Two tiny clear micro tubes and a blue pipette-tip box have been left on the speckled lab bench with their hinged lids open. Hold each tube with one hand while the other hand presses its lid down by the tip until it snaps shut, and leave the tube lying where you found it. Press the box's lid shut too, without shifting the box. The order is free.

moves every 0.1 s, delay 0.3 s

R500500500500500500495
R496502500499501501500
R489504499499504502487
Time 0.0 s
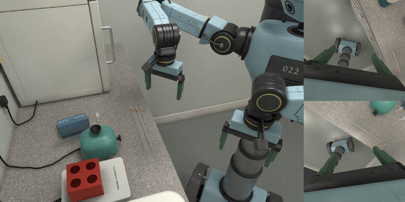C539 R509627422500600501412500548110e498572496 L561631355501600500413501549110e632587337

R477508497497507504500
R465512496495511507485
R457516496494514508500e497527506
R452517495494515509484e500511505
R450517495494516510500e501501503
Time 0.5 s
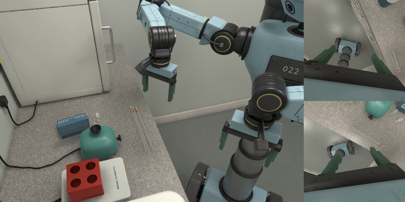C539 R502630421496600497416498555085e497576497 L561631355501600500413500549110e632587337

R451516496494516510484
R450516495493516510500
R450517496493516510484
R450517496493516510500e495538497
R450517496493516510484e496553494
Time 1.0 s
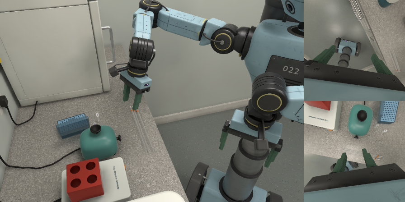C539 R477639419477597490436493577047e497583499 L561631355501600500413500549110e632586337

R451517496493516510500
R451516496493516511489
R452516496494515510500
R453516496494514509495
R457516495495512507500
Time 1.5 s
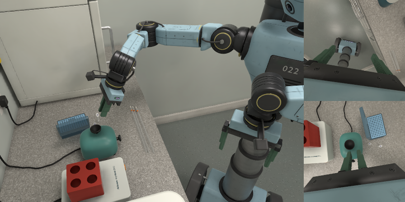C539 R450648417457590487463495593010e495603495 L561631355501600500413500549110e632587337

R464515493497508505500
R474511493499504504500
R483507495
R491503497
hold
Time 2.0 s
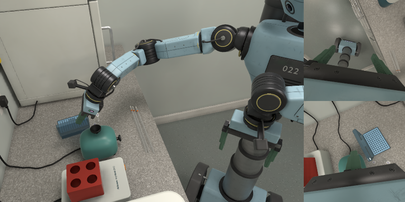C539 R427656414445583491483500599000e494619484 L561631355501600500413501549110e632587337

hold
R500502500
R499507501
R497514502
R496519504
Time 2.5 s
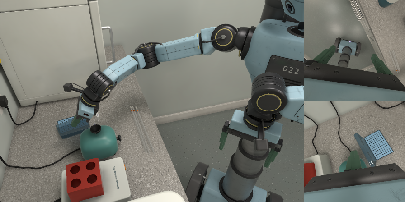C539 R424658413443582491484500599000e494622480 L561631355501600500413500549110e632587337

R496521505
R495512507499500499500e503505504
R494502509
R496496509
R497494507
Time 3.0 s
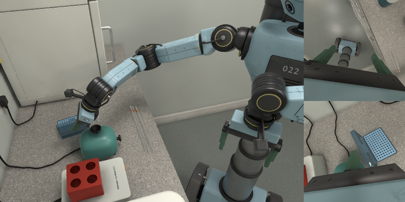C539 R422666414443582491484500599000e495624481 L561631355501600500413500549110e632587337

R497493506
R496494507
R495495510
R494496513
R492497517
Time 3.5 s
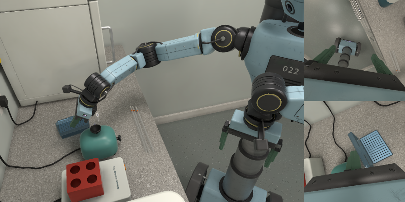C539 R420664418444582490484501599000e495622484 L561631355501600500413500549110e632587337

R490499520
R488503523
R487505525
R488508525500500501500
R489512523
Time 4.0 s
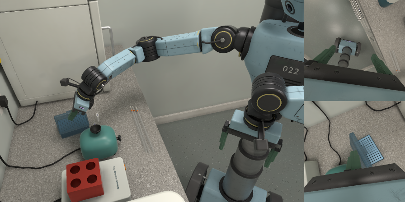C539 R416662427444582490483501599000e495618489 L561631355501600500413500549110e632587337

R491515519
R493516515
R495514511
R497510507
R499505502
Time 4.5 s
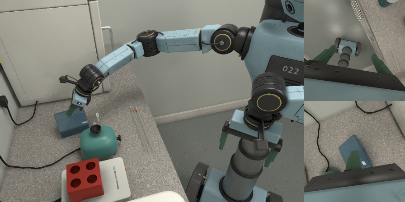C539 R410669439443582490483501599000e496613494 L561631355501600500413500549110e632587337

hold
R500500500
hold
R500500500
R500502500
R500504500
R500505501
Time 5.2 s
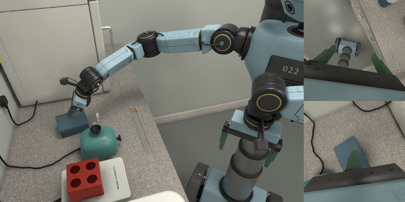C539 R409672441443582490483501599000e496615494 L561631355501600500413500549110e632587337

R500505501
R500505501
R500507501501500499500
R499508501
R500509501
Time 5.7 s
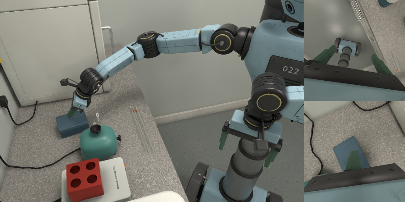C539 R409674442443582490483501599000e497615494 L561631355501600500413500549110e632587337

R500509501
R499501500500500500500
R500501500
hold
hold
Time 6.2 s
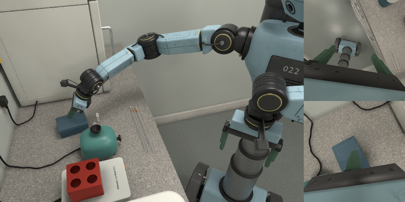C539 R408675442443582490483500599000e497617493 L562631355500600500413500549110e632587337

hold
hold
R501497500
R501492501
R504484502
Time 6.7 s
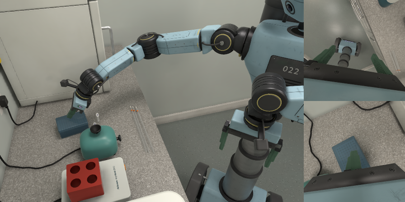C539 R408675442443582490483500599000e497616494 L561631355501600500413500549110e632587337

R509479504500499501510
R513481504500498503509
R517487501499497503500e495419495
R520492500499497501500e499432488
R518491506499498501500e504451492
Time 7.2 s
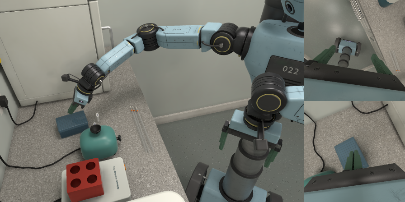C539 R411668443442581490483500598008e496608497 L561631355501600500413501549110e632587337

R524493509500497502508
R537496513499496504500
R546501515499495505511
R549509515499495506500
R541513512499496505504
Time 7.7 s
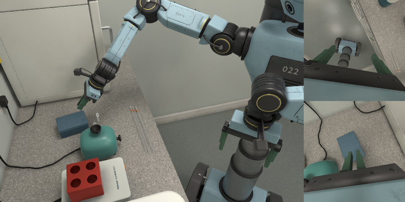C539 R423664446439578486477500597016e497575495 L561631355501600500413501549110e632587337

R524512506499497503500
R511509503
R507508503500499501500e503513512
R508508503e506521520
R508508503499499501500e509524523
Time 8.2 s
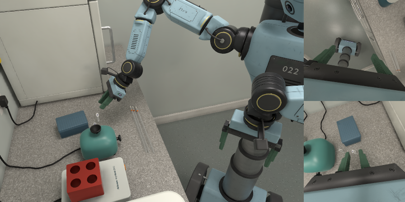C539 R443668452434573480470500595027e503571505 L561631355501600500413500549110e632587337

R508509502e510526522
R503513499500499501500e506530515
R495518497e502533509
R491519497e499530503
R492515496e498520500
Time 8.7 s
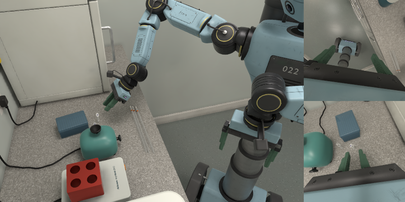C539 R448673453434571478469500595027e507581515 L561631355501600500413500549110e632587337

R495509498e498511499
R498503499
hold
hold
R498504500e501508502 Le499500500
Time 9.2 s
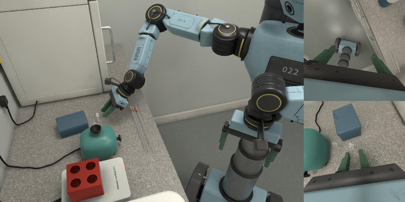C539 R444680452433571478468500595027e507594516 L561631355501600500413500549110e632587337

R496509498e502515501
R493510495499499500500e500517498
R491511495500499500497e497512495
R490509495e495506493
R490507496e495504493
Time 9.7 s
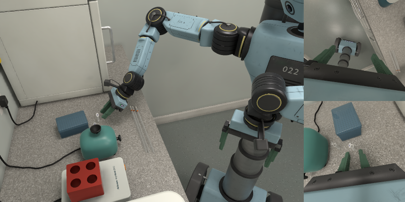C539 R443683451433571478468500595027e507598516 L561631355501600500413500549110e632587337

R491505498
R494503498
R497502499
hold
R500500500
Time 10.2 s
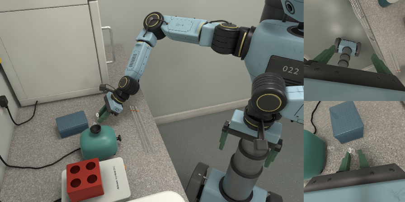C539 R438687449433571477467500595024e504602513 L561631355501600500413501549110e632587337

R500500499500500500497
R500500500500500500496
R500500500500500500497
hold
R500500500500500500497
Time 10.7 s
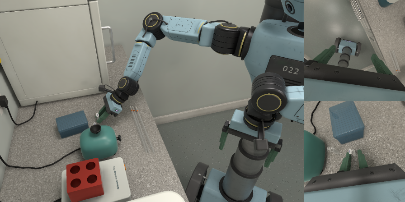C539 R437687449433571477467500595020e504602512 L561631355501600500413501549110e632587337

R500500500
R500500500500500500497
hold
R500500500500500500497
hold
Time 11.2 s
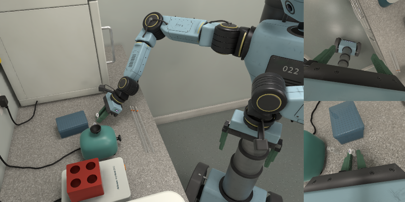C539 R437687449433571477467500595012e504602512 L561631355501600500413501549110e632587337

hold
hold
R500497500500500500495 L496500503499502504495
R501493500499500500495 L491500507497505508483
R503487501499500501495 L485500512495510514500
R506482502 L480499516494513519485
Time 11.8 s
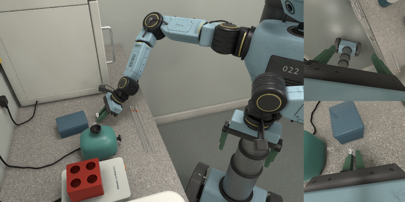C539 R437687449433571477467500595009e504602512 L561631355500600500413500549110e632587337

R512477502 L477498518493515522500
R517473501500498500500 L476498519492516523486
R522475494500494500500 L476498521492516523500
R525478483500489500500 L476497521493516523487
R527482472500483500500 L475497521493516523500
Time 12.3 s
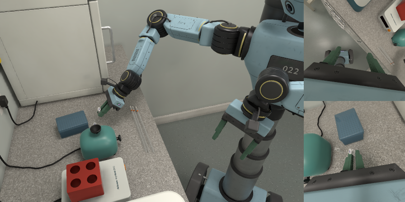C539 R441677449433570476467500594009e508601518 L551630363468594493429481568073e635589335

R528486465500479500500 L476497521493515523486
R530487463500478500500e498495498 L477496522492516524500
R531487463500477500500e497496497 L477496522492516524487
R533486464500477500500e495495495 L478495522493515523500
R534487465500477500500 L478495523493516523486
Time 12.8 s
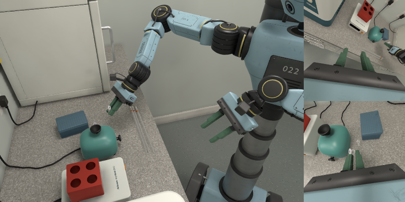C539 R456667437442570459442500581009e513597523 L538629374430571497464468588039e637596334

R535487466500477500500 L479495523492516523500
R536487468500477500500 L480495523492515523487
R537487470500478500500 L480497522493514521500e496541514
R539487470500477500500 L480500520494513519500e494544519
R540487472500477500500 L479504515496508513500e491535520
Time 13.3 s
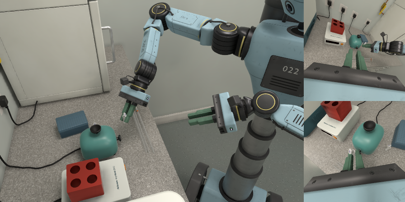C539 R474659418464570438413500550009e510594520 L526626387408535514505475597005e637610335

R538487475500478500500 L479507510498504507500e488523519
R526491484500484500500 L486506506e491513513
R513496492500492499500 L493504502
R507497496500496499500 L496503501
R506497497500496500500 L496502501
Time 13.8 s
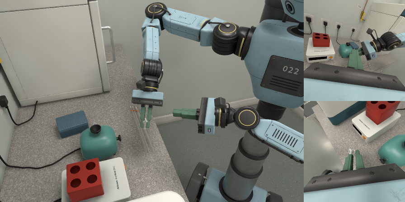C539 R494652403492570429401499511009e505592514 L515628396405514528526487596000e633628344

R505498497500496501500e498493496 L496502501
R505498497500497500500e496486493 L496502501e498505504
R507498496500496500500e496484491 L496503501
R506498497e497482492 L496503501
R503497498500497500500e498477491 L496501501
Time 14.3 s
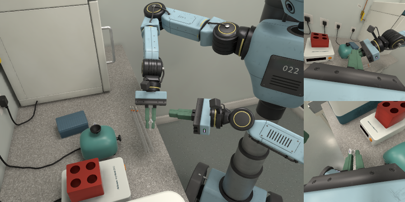C539 R498651401498570429400499502009e503591512 L513629396405514528526487596000e631629347

R505498497500496500500e497475488 L496502501
R508497495500496500500e496470482 L496502501
R508497496500496500500e498460477 L495503501e497505506
R510497495500494500500e500453467 L494503501e496507507
R511499493500494500500e499466469 L495503501
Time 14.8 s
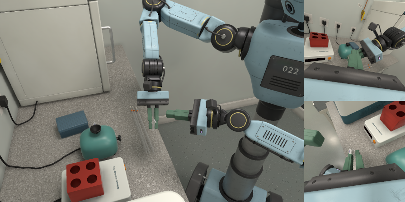C539 R501650399503570429400499496009e502580507 L510630397405514528526487596000e629631349

R508500495e499485483 L498501501
Re500496495
Re501498499
Re500500500
Re500501500
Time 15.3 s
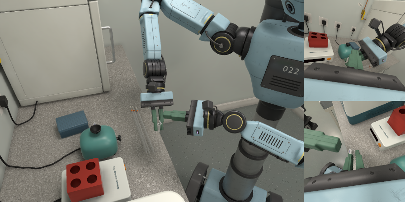C539 R506649397508570429401499488009e501563494 L508631398405514528526487596000e627633351

Re500501500
Re500500500
Re500500500
hold
L499501500
L498502500
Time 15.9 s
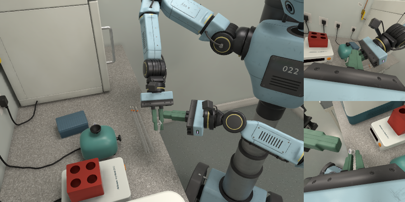C539 R505649397508570429401499489009e501562494 L508631398405514528526487596000e627633351

L497503500e499506505
L496504500e499507506
L496504500e498505505
L496503499e498502503
L496504499e498501503
L496504500e498500503
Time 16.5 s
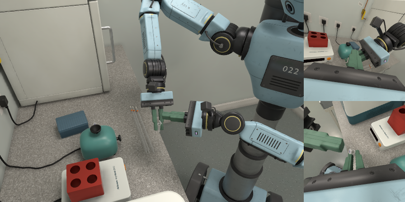C539 R505649397508570429401499489009e501562494 L507633398405514528526487596000e627635353

L496504500e498500502
L496504499e498500501
L496503498e498500501
L497503498e498499501
L497503499e498499501
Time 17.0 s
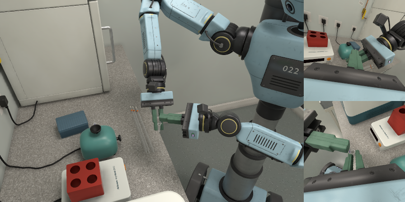C539 R505649397508570429401500489009e501563494 L505635397405514528526487596000e626635354

L496504499e498499502
L496504499e498499502
L497504499e498499501
L497504498e498499501
L497504498e498499501
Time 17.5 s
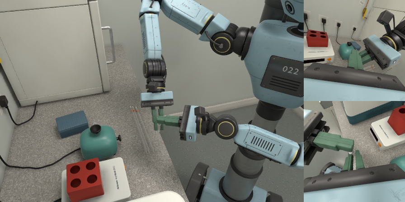C539 R506649397508570429401499488009e501562494 L503637397405514528526487596000e625635355

L498504499e499500501
L499504499e499501501
L499505499e500501501
L499506499e500501501
L499507499e500502502
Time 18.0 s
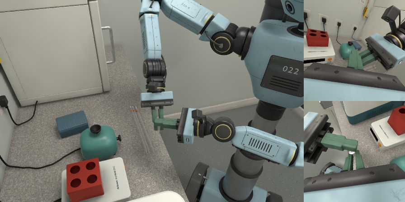C539 R505649397508570429401499489009e501562494 L501639396405514528526487596000e624634356

L500507500e500503502
L500508500e500503502
L500509500e500502501
L500510499e500502501
L500510500e500502502
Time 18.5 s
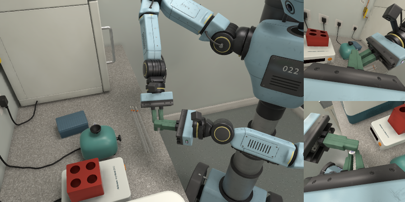C539 R505649397508571430401500489009e501563493 L501640396405513528526487596000e624635357

L500511500e500502502
L499512500e500502502
R500499500500500500500 L500500500500500499500
hold
hold
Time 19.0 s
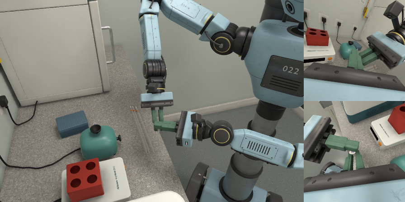C539 R505650397508571430401500489009e500563493 L501642396405512528527487595000e624636357

hold
hold
hold
L501495500500500498500
R500500500 L501489500
L502485500
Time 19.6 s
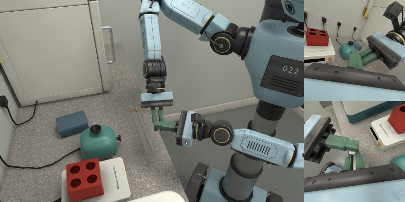C539 R505649397508571430401500489009e501562493 L501641396405512528527487595000e624636357

L503486500
L502491499
hold
hold
hold
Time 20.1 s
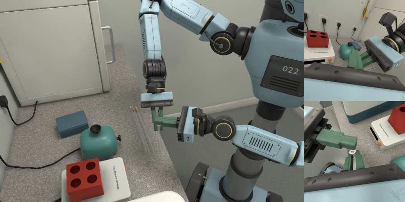C539 R505649397508571430401500489009e501563493 L501636396405514528526486595000e623633355

R499504501500501500500
R496509503500502500500 L501500500
R485513509500508500500 L502499500
R473515515500515500500 L503498499
R462515522500522500500 L504498499
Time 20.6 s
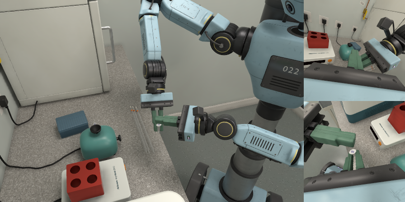C539 R505651397507571430401500490009e500564494 L502635395405514528526486595000e623632354

R454515528500527500500 L505497499
R452513531500528501500 L506497499
R453513534500528501500 L507497498
R454513537500528500500 L509497497
R456513538500527500500 L510496497
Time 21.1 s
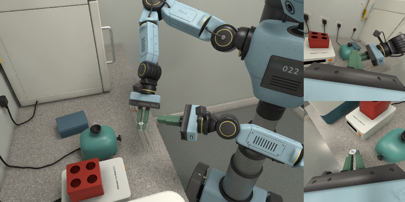C539 R487659408482571432403500525009e502578507 L504634395405514528526486595000e625632353

R458513540500527500500 L510496497
R459513541500527500500 L510496497
R461512543500527500500 L510496497
R463513543500527501500 L510496497
R466514539500524501500 L509496498
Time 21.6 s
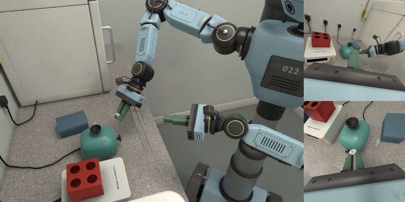C539 R463666429451571450428500570009e506582514 L509632393405514528526486596000e629633350

R468517533500521500500 L507497498
R472521519500514500500 L506498498
R477523505500506500500 L505498498
R485521499500502500500e492519492 L504499498
R492517499e498521499 L503499499e502500499
